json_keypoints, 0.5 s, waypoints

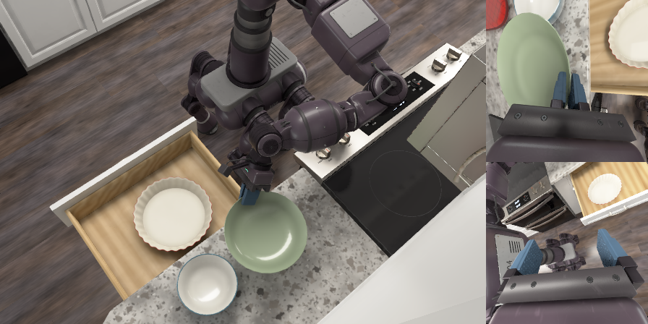R 463 -50 636, -6 76 -65, 96 -15 -26, 94. L 538 583 324, 54 33 -77, -21 -84 -50, 8. Camera 857 882 1402, -31 -32 -89, -78 63 4
{"right": {"points": [470.4, -141.2, 714.6, 409.0, -42.0, 651.0, 517.9, -58.8, 621.9]}, "left": {"points": [472.9, 543.3, 416.8, 535.0, 570.9, 316.9, 540.9, 594.4, 331.0]}}

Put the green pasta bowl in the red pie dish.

{"right": {"points": [470.2, -141.7, 714.6, 408.8, -42.5, 651.0, 517.7, -59.3, 621.9]}, "left": {"points": [512.2, 376.8, 414.5, 582.9, 385.1, 317.4, 592.4, 399.4, 327.6]}}
